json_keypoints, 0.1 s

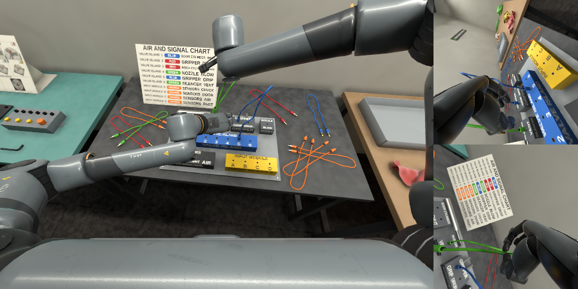R 667 -55 335, 13 -39 -91, 96 30 1, 0, tips 16 36 107, 24 53 108, 6 45 64, -14 43 56. L 536 -4 193, 61 2 -79, -15 98 -9, 29, tips 16 -24 123, 26 -69 125, 6 -70 124, -16 -82 121. Base. Head 0 57. Camera 121 1 714, 54 0 -84, 0 -100 0
{"right": {"points": [650.9, -8.9, 444.9, 657.3, -58.3, 335.3, 676.4, -52.4, 335.6], "thumb": [16.5, 36.3, 107.2], "index": [24.5, 53.2, 108.5], "middle": [5.6, 45.1, 63.5], "ring": [-13.6, 43.1, 56.2]}, "left": {"points": [462.5, -6.1, 287.7, 532.1, 19.8, 190.3, 539.2, -28.4, 194.9], "thumb": [16.4, -24.0, 123.4], "index": [25.5, -69.2, 124.7], "middle": [5.6, -69.6, 124.2], "ring": [-15.7, -82.0, 120.7]}, "base": [0.0, 0.0, 0.000], "head": [-0.001, 0.999]}

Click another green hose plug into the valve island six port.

{"right": {"points": [612.2, -33.7, 427.9, 628.3, -85.0, 320.1, 646.1, -75.9, 320.3], "thumb": [18.3, 42.2, 104.4], "index": [24.5, 47.4, 105.0], "middle": [5.6, 45.1, 63.4], "ring": [-13.4, 42.6, 56.4]}, "left": {"points": [420.8, 8.0, 306.6, 496.2, 27.2, 212.1, 497.1, -21.6, 215.5], "thumb": [16.6, -24.1, 123.4], "index": [25.6, -68.8, 124.7], "ring": [-15.7, -77.5, 120.8]}}
